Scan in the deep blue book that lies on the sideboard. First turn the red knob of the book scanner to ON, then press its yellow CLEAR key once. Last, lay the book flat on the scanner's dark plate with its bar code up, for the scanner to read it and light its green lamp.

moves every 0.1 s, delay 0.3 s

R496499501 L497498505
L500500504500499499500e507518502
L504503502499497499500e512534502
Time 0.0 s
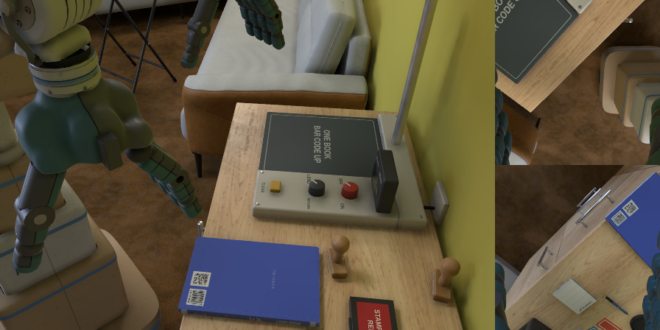C539 R457597346499600500579500562156t500404681i543593684m514593684r486593684l457593684e385559377 L490597466499600500422500438156t500597680i543407683m514407683r486407683l457407683e470524547

L510509498498495498500
L517516495497492496500
L525523490496489495500
L530527486496487494500
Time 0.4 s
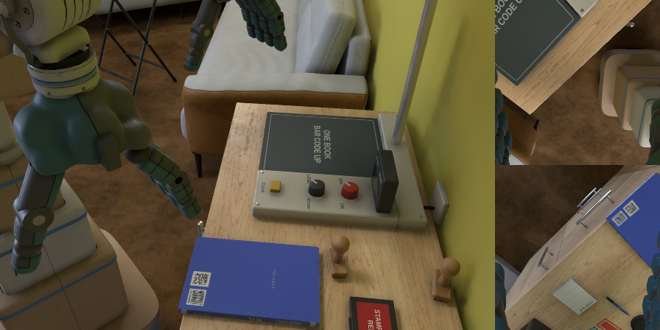C539 R456597346499600500579500562156t500404681i543593684m514593684r486593684l457593684e385559377 L492599466500600499424500436156t500597680i543407683m514407683r486407683l457407683e472529547

L532531483496485493500
L532531482496485492500
L532531481497485492500
L532531480497485492500
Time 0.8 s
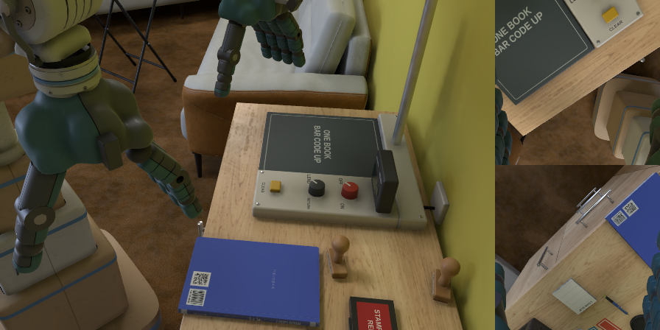C539 R457597346499600500579500562156t500404681i543593684m514593684r486593684l457593684e385559377 L504610460508600495436501423156t500597680i543407683m514407683r486407683l457407683e478558543

L533531479497485493500
L534530480498484493500
L535529482500484495500
L537526484501485496500
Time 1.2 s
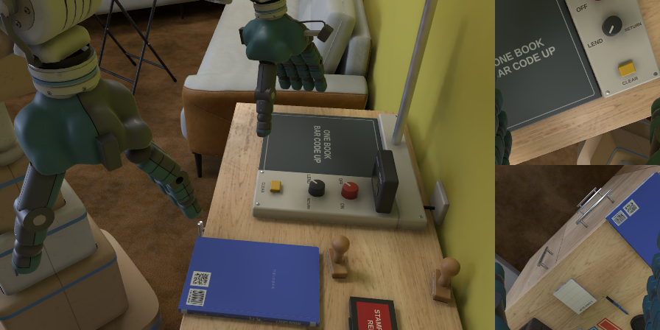C539 R457597345499600500579500562156t500404681i543593684m514593684r486593684l457593684e385559377 L519624451519598493455502411156t500597680i543407683m514407683r486407683l457407683e478585530

L536521487501486497500
L532516492501488498500
R496498502 L525510496500491499500
L517505498500494499500
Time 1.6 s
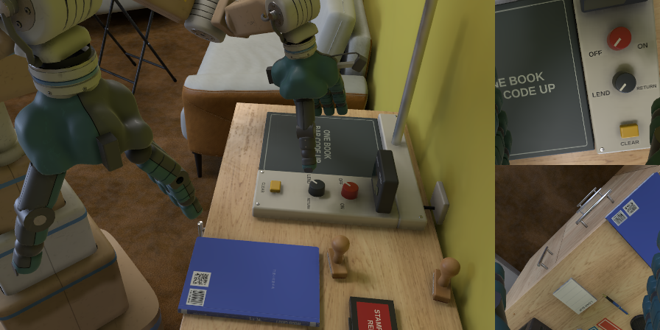C539 R457597346499600500579500562156t500404681i543593684m514593684r486593684l457593684e385559377 L536637444524597498477504403156t500597680i543407683m514407683r486407683l457407683e475600512

L509500500
L502498500
hold
hold
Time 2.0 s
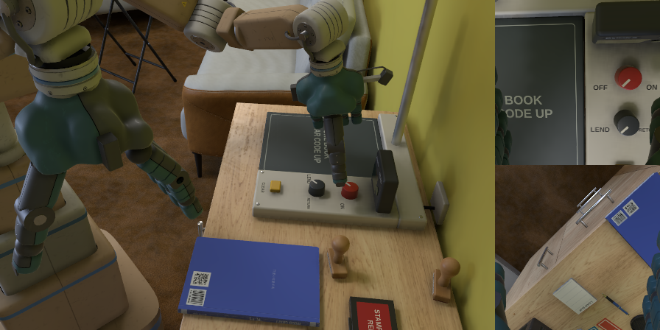C539 R457597346499600500579500562156t500404681i543593684m514593684r486593684l457593684e385559377 L546642442523597502488505401156t500597680i543407683m514407683r486407683l457407683e476600501

hold
hold
hold
L498496501
L498495501
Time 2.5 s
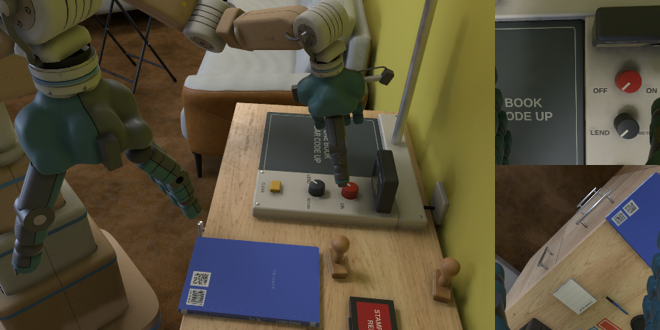C539 R457597346499600500579500562156t500404681i543593684m514593684r486593684l457593684e385559377 L547642442524597502488505401156t500597680i543407683m514407683r486407683l457407683e476600500

hold
hold
hold
L498504500
L498510499500499500500
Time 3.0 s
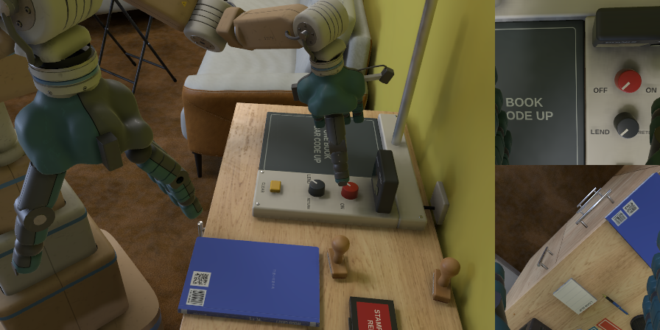C539 R457597346499600500579500562156t500404681i543593684m514593684r486593684l457593684e385559377 L547641442525597502488505401156t500597680i543407683m514407683r486407683l457407683e477600500

L498517499
L500520501
L503518506
L507511510
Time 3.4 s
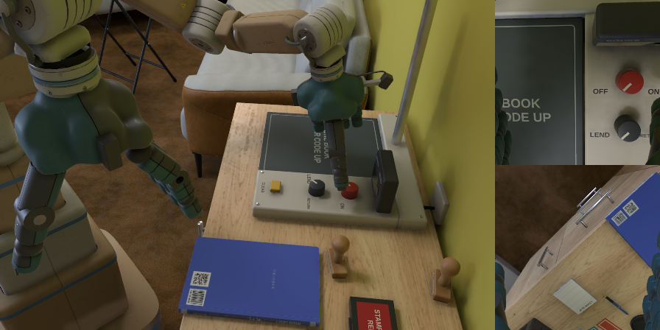C539 R457597346499600500579500562156t500404681i543593684m514593684r486593684l457593684e385559377 L547645441524597502489505401156t500597680i543407683m514407683r486407683l457407683e476601500

L509506511
L510504511
L512504509
R498499502 L513503507t500493503
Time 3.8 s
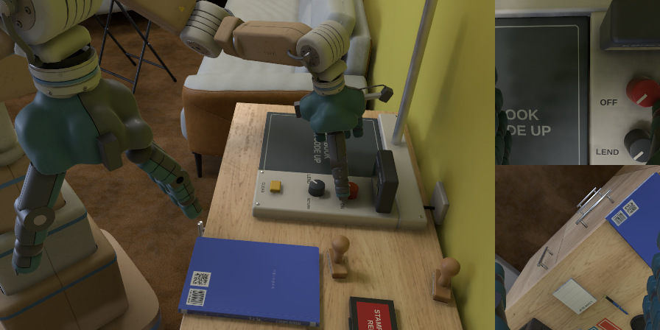C539 R457597346499600500579500562156t500404681i543593684m514593684r486593684l457593684e385559377 L549652443524597502488504401156t500598679i543407683m514407683r486407683l457407683e474603500

L513502507t500489505
L512501509t500486507
L509500512t500483509
L506500514t500480510
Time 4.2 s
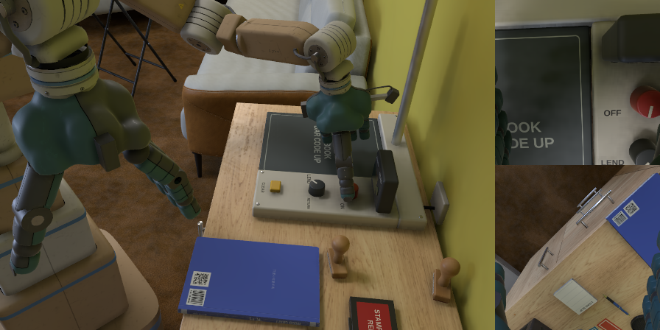C539 R456597345499600501579500562156t500404681i543593684m514593684r486593684l457593684e385559378 L553654444524597499486503401156t500607675i543407683m514407683r486407683l457407683e475601500

L504499511t500478511
L503498507t500475512
L502496499t500474512
L500494491t500475511
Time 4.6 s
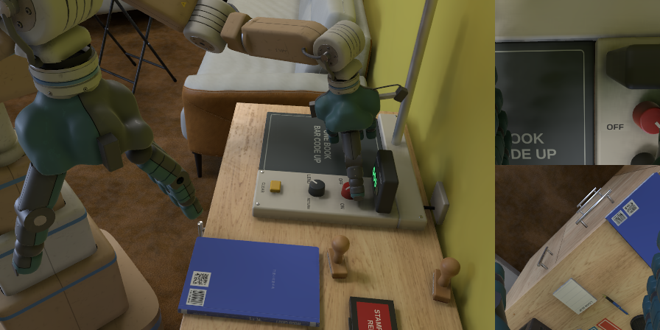C539 R457597346499600500579500562156t500404681i543593684m514593684r486593684l457593684e385559378 L557654445524597499488502401156t500607674i543407683m514407683r486407683l457407683e477600499

L495490487t500479509
L488486485
L478482488t500493503
R496498502 L471481493t500499500
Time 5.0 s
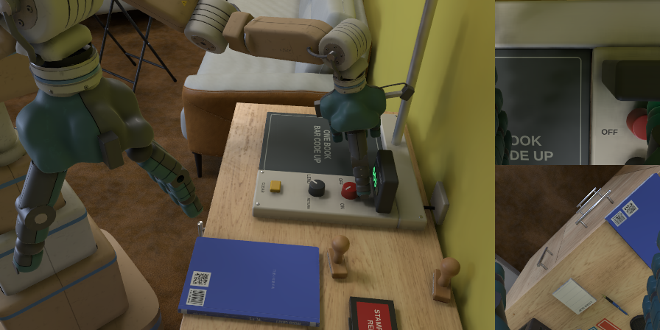C539 R457597346499600500578500562156t500404681i543593684m514593684r486593684l457593684e385559378 L559651442524597501490503401156t500589684i543407683m514407683r486407683l457407683e478598495

L474485499t500510496
L482490501500500500500t500515494
R497499502 L491495501t500515494
hold
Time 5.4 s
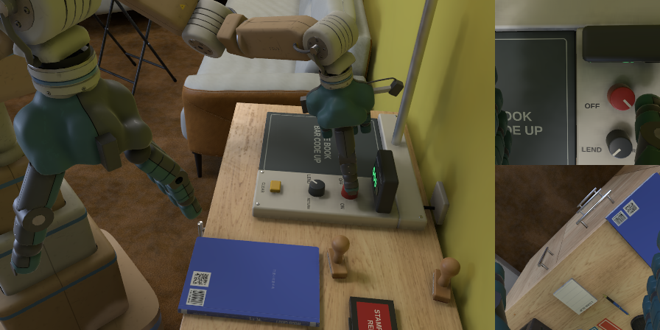C539 R457597346499600501579500562156t500404681i543593684m514593684r486593684l457593684e385559377 L550645438525597502489505401148t500581687i543407683m514407683r486407683l457407683e476600494

R496499501 L498498500
hold
hold
hold
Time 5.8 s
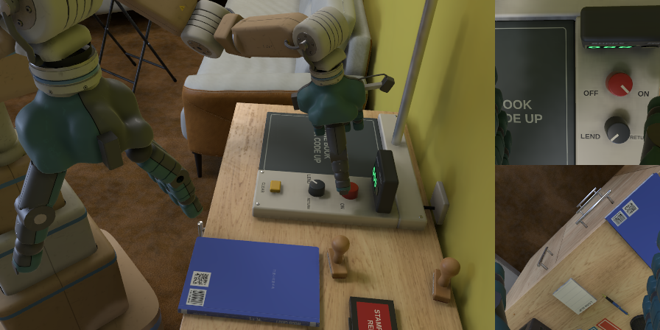C539 R457597346499600500579500562156t500404681i543593684m514593684r486593684l457593684e385559377 L547644438525597502490505401156t500594682i543407683m514407683r486407683l457407683e476601496

hold
L498497501
hold
L498498501
hold
L498498501
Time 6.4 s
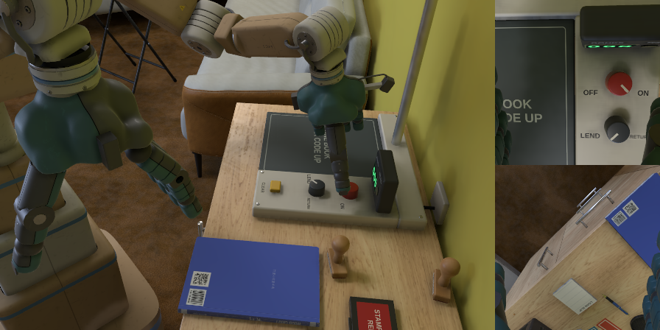C539 R457597346499600500579500562156t500404681i543593684m514593684r486593684l457593684e385559377 L546644438525597502489505401156t500596681i543407683m514407683r486407683l457407683e476601496

L495498501500498500500
L490498502499496502500
L481498504498492504500
L473499506497487505500
L467499507496483506500
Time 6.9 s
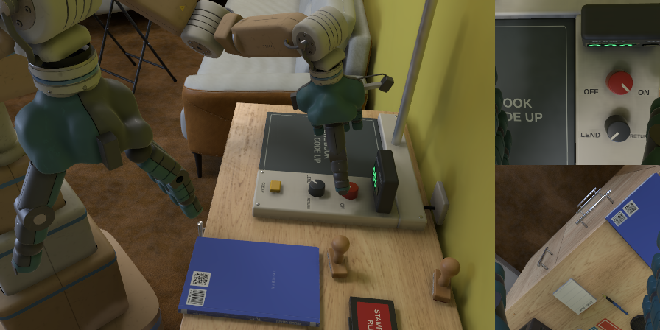C539 R457597346499600500579500562156t500404681i543593684m514593684r486593684l457593684e385559377 L546644438525597503491505401156t500596681i543407683m514407683r486407683l457407683e475601497

L465500507496482507500
L465500507496483507500
L465500507496483508500
L465500507496483508500
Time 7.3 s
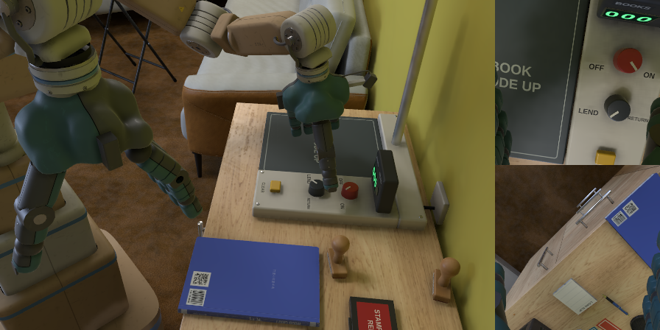C539 R457597346499600501579500562156t500404681i543593684m514593684r486593684l457593684e385559377 L535644440518598502509501400156t500596681i543407683m514407683r486407683l457407683e474603501

L465500507496483508500
L465501507496483508500
L465501506496483508500
L466502504496483508500
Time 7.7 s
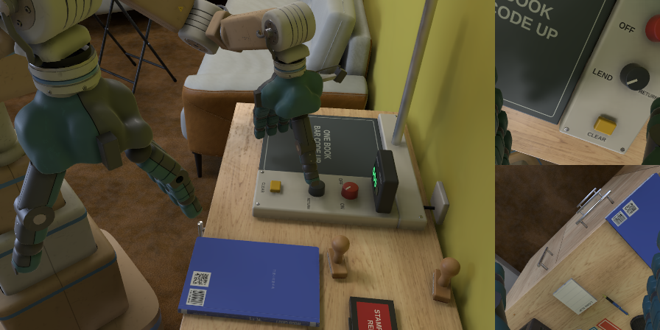C539 R457597346499600501579500562156t500404681i543593684m514593684r486593684l457593684e385559377 L521645443507600499534497406156t500596681i543407683m514407683r486407683l457407683e472605509

L467504502496483508500
L472507501497486506500
L480509500498491504500
L488511500499495503500
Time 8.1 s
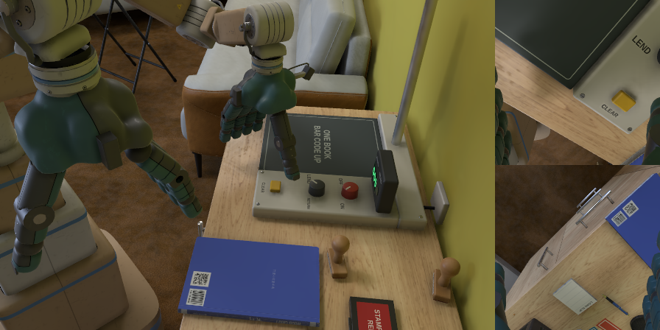C539 R457597346499600501579500562156t500404681i543593684m514593684r486593684l457593684e385559377 L506647445498600494558496418156t500596681i543407683m514407683r486407683l457407683e469606519

L495512500
L498511500
L499507501
L499501501
